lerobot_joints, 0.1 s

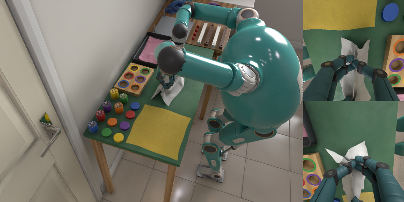R joints 104 39 -63 117 88 -100 -74, 381 -4 91, -1 0 -100, -99 11 1, 0, tips 0 -2 145, 12 11 145, -12 9 147. L joints 145 64 -119 127 -74 58 72, 399 138 89, 0 0 -100, 99 -12 0, 0, tips 0 5 143, 12 -6 145, -12 -2 145. Torso joints 387. Base. Camera 181 1010 1009, 21 -62 -76, -94 -33 1
{"right_j1.pos": 104.0, "right_j2.pos": 38.7, "right_j3.pos": -62.9, "right_j4.pos": 116.7, "right_j5.pos": 88.5, "right_j6.pos": -99.6, "right_j7.pos": -74.3, "right_grip.pos": 0, "right_thumb_x.pos": 0.0, "right_thumb_y.pos": -1.7, "right_thumb_z.pos": 145.4, "right_index_x.pos": 11.5, "right_index_y.pos": 11.0, "right_index_z.pos": 144.5, "right_middle_x.pos": -11.5, "right_middle_y.pos": 9.3, "right_middle_z.pos": 147.3, "left_j1.pos": 145.0, "left_j2.pos": 64.4, "left_j3.pos": -118.9, "left_j4.pos": 127.1, "left_j5.pos": -74.0, "left_j6.pos": 58.1, "left_j7.pos": 72.0, "left_grip.pos": 0, "left_thumb_x.pos": 0.0, "left_thumb_y.pos": 4.9, "left_thumb_z.pos": 142.9, "left_index_x.pos": 11.5, "left_index_y.pos": -6.1, "left_index_z.pos": 145.1, "left_middle_x.pos": -11.5, "left_middle_y.pos": -1.9, "left_middle_z.pos": 144.7, "t1.pos": 386.8, "forward.pos": 0.0, "left.pos": 0.0, "turn_left.pos": 0.0}

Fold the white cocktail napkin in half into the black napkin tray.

{"right_j1.pos": 108.0, "right_j2.pos": 40.6, "right_j3.pos": -63.4, "right_j4.pos": 116.4, "right_j5.pos": 92.7, "right_j6.pos": -98.6, "right_j7.pos": -75.4, "right_grip.pos": 0, "right_thumb_x.pos": 0.0, "right_thumb_y.pos": 29.7, "right_thumb_z.pos": 121.6, "right_index_x.pos": 11.5, "right_index_y.pos": -9.6, "right_index_z.pos": 134.6, "right_middle_x.pos": -11.5, "right_middle_y.pos": -18.8, "right_middle_z.pos": 131.3, "left_j1.pos": 148.2, "left_j2.pos": 65.0, "left_j3.pos": -118.3, "left_j4.pos": 126.5, "left_j5.pos": -70.0, "left_j6.pos": 60.2, "left_j7.pos": 71.2, "left_grip.pos": 0, "left_thumb_x.pos": 0.0, "left_thumb_y.pos": -20.8, "left_thumb_z.pos": 126.0, "left_index_x.pos": 11.5, "left_index_y.pos": 15.9, "left_index_z.pos": 132.5, "left_middle_x.pos": -11.5, "left_middle_y.pos": 18.3, "left_middle_z.pos": 132.4, "t1.pos": 387.1, "forward.pos": 0.1, "left.pos": 0.0, "turn_left.pos": 0.0}
